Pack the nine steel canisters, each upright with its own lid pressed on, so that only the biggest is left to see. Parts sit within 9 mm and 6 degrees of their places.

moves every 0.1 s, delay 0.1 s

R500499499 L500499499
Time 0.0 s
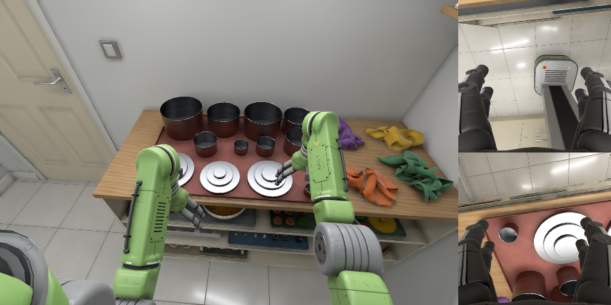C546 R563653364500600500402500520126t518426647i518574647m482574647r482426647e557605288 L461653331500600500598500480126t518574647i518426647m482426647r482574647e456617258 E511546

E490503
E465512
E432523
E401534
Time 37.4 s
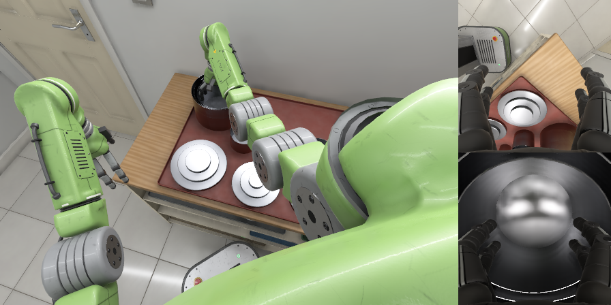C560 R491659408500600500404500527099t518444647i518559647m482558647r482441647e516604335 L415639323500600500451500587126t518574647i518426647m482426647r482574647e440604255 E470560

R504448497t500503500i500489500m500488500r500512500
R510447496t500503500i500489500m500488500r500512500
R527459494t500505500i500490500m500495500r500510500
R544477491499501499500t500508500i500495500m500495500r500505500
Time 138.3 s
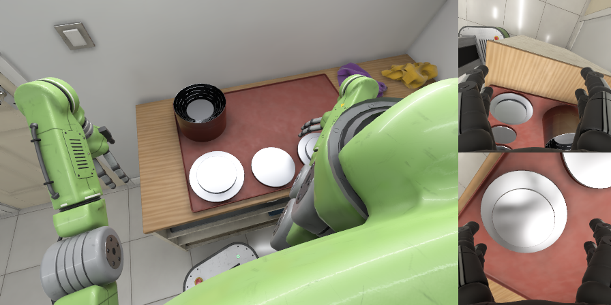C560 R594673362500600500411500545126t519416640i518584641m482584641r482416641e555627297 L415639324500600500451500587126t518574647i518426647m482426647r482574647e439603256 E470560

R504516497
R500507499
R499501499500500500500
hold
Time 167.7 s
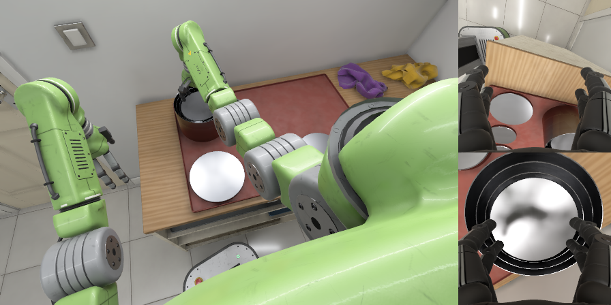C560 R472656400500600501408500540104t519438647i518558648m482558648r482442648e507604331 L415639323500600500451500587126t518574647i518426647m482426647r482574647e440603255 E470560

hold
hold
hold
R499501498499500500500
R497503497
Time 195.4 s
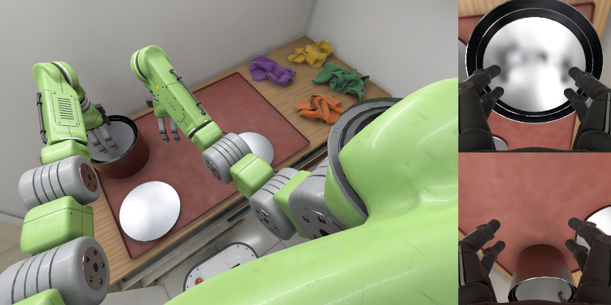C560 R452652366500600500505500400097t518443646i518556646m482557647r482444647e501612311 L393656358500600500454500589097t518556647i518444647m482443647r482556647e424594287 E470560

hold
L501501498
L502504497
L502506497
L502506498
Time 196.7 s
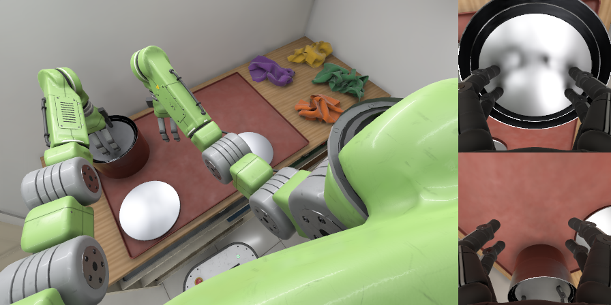C560 R452652367500600500505500400097t518443646i518556646m482557647r482444647e500612312 L393660359500600501454500589097t518556647i518443646m482443646r482557646e423596288 E470560

hold
hold
L501513496
L501507497
L500495498i500501502r500500501
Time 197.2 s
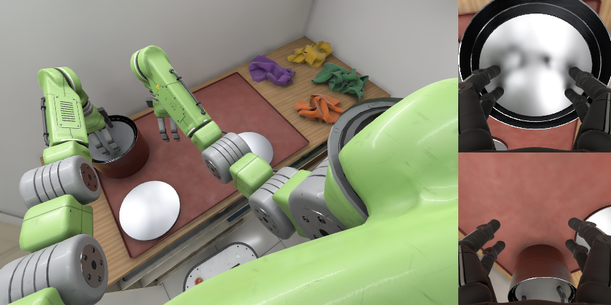C560 R452652367500600500505500400097t518443646i518556646m482557647r482444647e501612312 L393660358501600500454501589097t518556647i518444646m482444646r482557646e423595288 E470560

L500482499
L500476500
L502481498i500500499m500499500
L502490496
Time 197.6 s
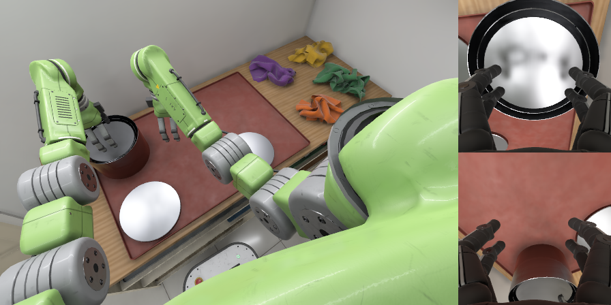C560 R453652366500600500506500400097t518443646i518556646m482557647r482444647e502612310 L394653358500600500454500589096t518556647i518444648m482445647r482557647e424594286 E470560

Li500499499
hold
hold
hold
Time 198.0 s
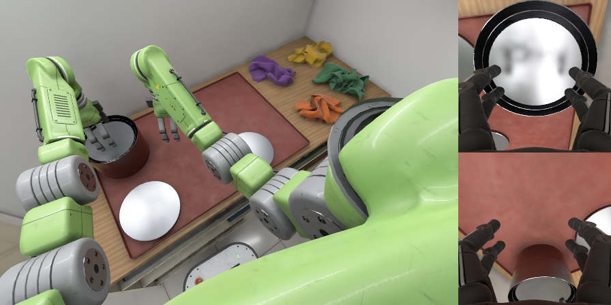C560 R452652366500600500505500400097t518443646i518556646m482557647r482444647e501612311 L393652358500600500454500589097t518556647i518444647m482444647r482557647e424594287 E470560

L501499499
R502499498t500499500i500502500m500501500r500498500 L502497498t500503500i500497500m500497500r500503500
R507501499t500494500i500506500m500506500r500494500 L503492498t500506500i500494500m500494500r500505500
R512503500500499500500r500494500 L505488498
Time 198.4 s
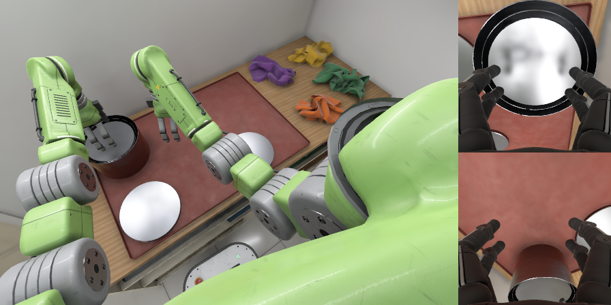C560 R453652366500600500506500400101t518441647i518558646m482558647r482442647e502612310 L394651358501600500454500589102t518559647i518441647m482441647r482559647e424593286 E470560

R520505500500498500500m500504500 L518488496500499500500
R526507500500497500500t500499500 L533491494500498500500
R533509501500497500500 L545497492500497500500
R537510501500497500500 L552503492500496500500
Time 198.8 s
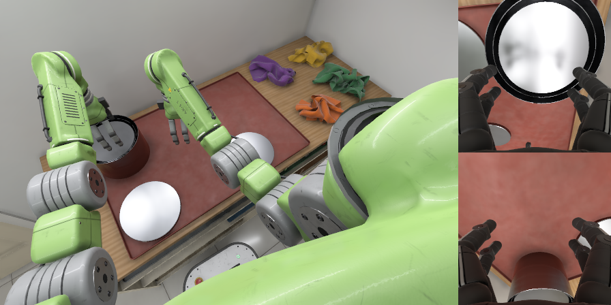C560 R464655367500600500509500400108t518438647i518562646m482562647r482438647e509616308 L406648356500600501452499588108t518562647i518438647m482438647r482562647e431597283 E470560

R541511501500496500500 L554506492499496500500
R542512502500496500500 L554507492499496500500
R543513503500496500500 L554507492500496500500
R543513502500496500500 L553507492500497500500
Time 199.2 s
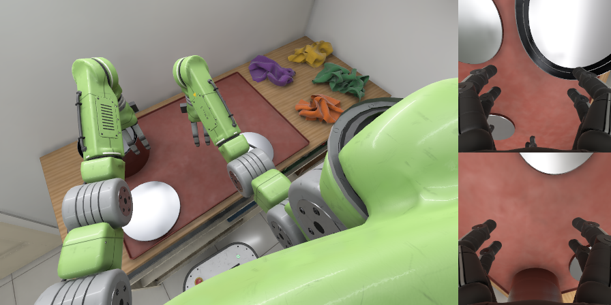C560 R478660368499600500514500401108t518438647i518562646m482562647r482438647e515620305 L425650354500600500447499585108t518562647i518438647m482438647r482562647e439603280 E470560

R542512502500496499500 L553506492500497499500
R542512502500496499500 L553506491499496499500
R542512501500496499500 L554507491499496499500
R542512501500496500500 L554507492500497500500
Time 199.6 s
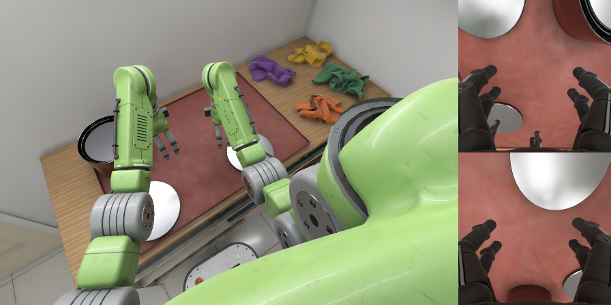C560 R497666370499600500520500402108t518438647i518562646m482562647r482438647e524623301 L448653350500600500443500582108t518562647i518438647m482438647r482562647e450608275 E470560

R543513502500496500500 L553507492500497500500
R543513502500496499500 L552506492500496499500
R542512502501495499500 L553506492500496499500
R542512501501495499500 L553507491500496499500
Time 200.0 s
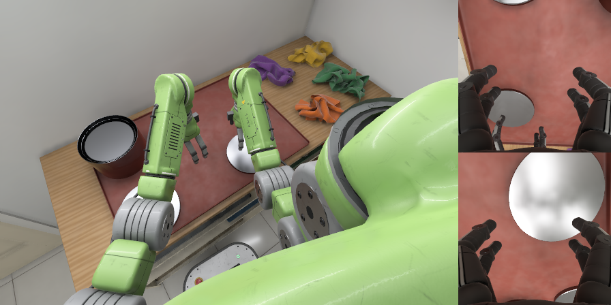C560 R515671371499600500526500404108t518438647i518562646m482562647r482438647e531626298 L471656348499600500438499579108t518562647i518438647m482438647r482562647e459611273 E470560

R541512501500496500500 L552510491500495499500
R541512501500496500500 L549515492500495500500
R540512502500496499500 L544524493500496500500
R537511501500497499500 L537534494
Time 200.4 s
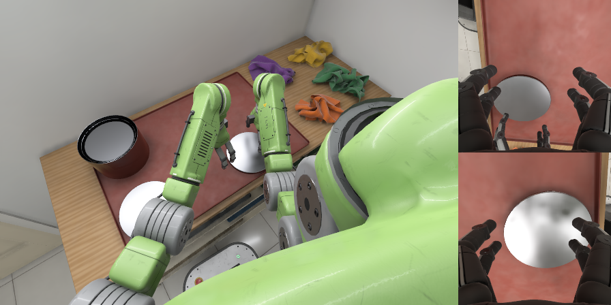C560 R533677372499600500533500406108t518438647i518562646m482562647r482438647e536628296 L493662345499600500433499574108t518562647i518438647m482438647r482562647e468614273 E470560

R533509501501497499500 L524539495
R528507501501497499500 L513538496
R521505500 L505529497
R514503499500499500500 L501518499
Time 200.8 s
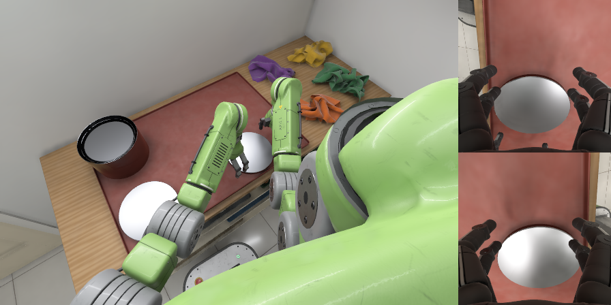C560 R546681373500600500537500407108t518438647i518562646m482562647r482438647e539629296 L502678343499600499432500574108t518562647i518438647m482438647r482562647e473618272 E470560

R507501499500499500500 L499508499
hold
hold
hold
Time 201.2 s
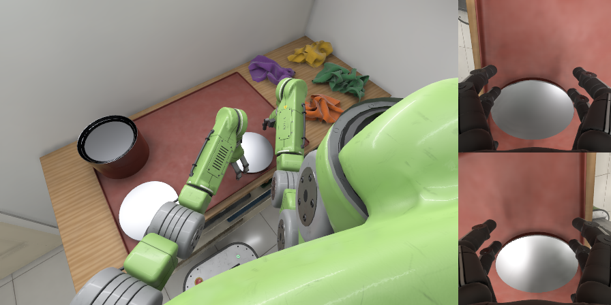C560 R549682373500600500538500407108t518438647i518562646m482562647r482438647e541629297 L502681343499600500432500574108t518562647i518438647m482438647r482562647e473619272 E470560

hold
hold
R498499498 L498500499
hold
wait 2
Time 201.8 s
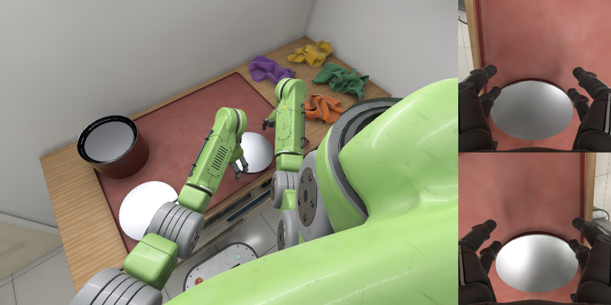C560 R549682373500600500538500407108t518438647i518562646m482562647r482438647e541629297 L502682343499600500432500574108t518562647i518438647m482438647r482562647e473619272 E470560

R500503499 L499503498
R500508499 L499508498501501499500
R499512499 L499512498
R499513499 L499514499
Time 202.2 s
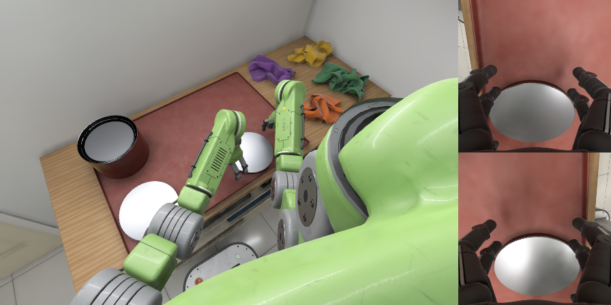C560 R549684373500600500538500407108t518438647i518562646m482562647r482438647e541629297 L502684343500600500433500574108t518562647i518438647m482438647r482562647e473620271 E470560

R499511499 L500512499
R499508498 L500509499
R497504497 L503503501
R495502495 L505501502
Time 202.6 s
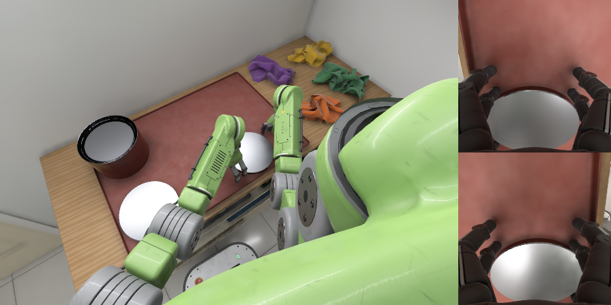C560 R548689373500600500538500407108t518438647i518562646m482562647r482438647e540631296 L502689344500600500433500574108t518562647i518438647m482438647r482562647e473620272 E470560

R493500494 L506500502500499500500
R493499494500502500500 L506499503500498500500
R494499495 L505498503500497500500
R494500496500502500500 L504498502
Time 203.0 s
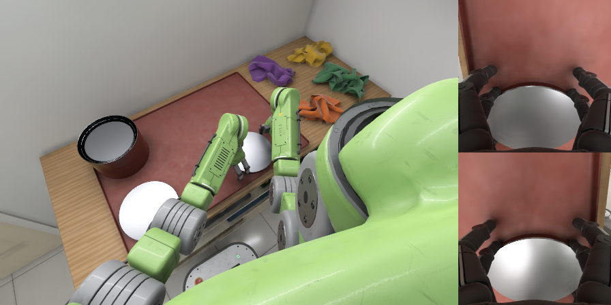C560 R546689371500600500536500407108t518438647i518562646m482563647r482436646e540632294 L504689345500600500431500572108t518562647i518438647m482437647r482564647e475618274 E470560

L503498502r500499500
Rm500499500r500504501 Lm500501500r500497500
L502498500501500499500r500495501
Rr500505501 Lr500494501
